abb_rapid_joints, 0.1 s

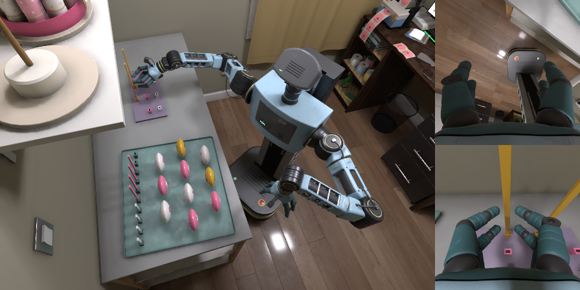R joints 125 134 -104 115 -119 46 -78, 372 -670 160, 80 -43 -42, -48 -88 0, 23, tips 19 -20 131, 19 20 131, -19 20 131, -19 -20 131. L joints 82 65 -59 131 -77 109 -23, 345 222 140, 0 0 -100, 0 -100 0, 112, tips 19 66 131, 19 -66 131, -19 -66 131, -19 66 131. Torso joints 551. Base. Camera 791 285 1157, -38 -35 -86, -71 70 3
T_ROB_R: MoveAbsJ [125.2,134.5,-104.2,114.9,-118.7,45.9,-78.4], vmax, fine, tool0;
T_ROB_R: g_MoveTo 23.2;
T_ROB_R: Set_thumb [18.5,-19.6,130.8];
T_ROB_R: Set_index [18.6,19.8,130.6];
T_ROB_R: Set_middle [-18.6,20.1,130.6];
T_ROB_R: Set_ring [-18.6,-20.1,130.6];
T_ROB_L: MoveAbsJ [81.6,65.2,-59.5,131.1,-77.1,109.4,-22.8], vmax, fine, tool0;
T_ROB_L: g_MoveTo 111.7;
T_ROB_L: Set_thumb [18.6,66.1,131.0];
T_ROB_L: Set_index [18.6,-66.1,131.0];
T_ROB_L: Set_middle [-18.6,-66.1,131.0];
T_ROB_L: Set_ring [-18.6,66.1,131.0];
Set_torso [551.0];
Set_base [0.0,0.0,0.0];

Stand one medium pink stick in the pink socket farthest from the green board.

T_ROB_R: MoveAbsJ [125.8,135.5,-105.2,120.4,-123.4,48.7,-73.2], vmax, fine, tool0;
T_ROB_R: Set_thumb [18.5,-19.7,130.7];
T_ROB_R: Set_index [18.6,19.7,130.5];
T_ROB_R: Set_middle [-18.6,20.3,130.6];
T_ROB_R: Set_ring [-18.6,-20.3,130.6];
T_ROB_L: MoveAbsJ [81.5,65.2,-59.5,131.0,-77.2,109.4,-22.8], vmax, fine, tool0;
Set_base [-0.1,-0.1,0.0];
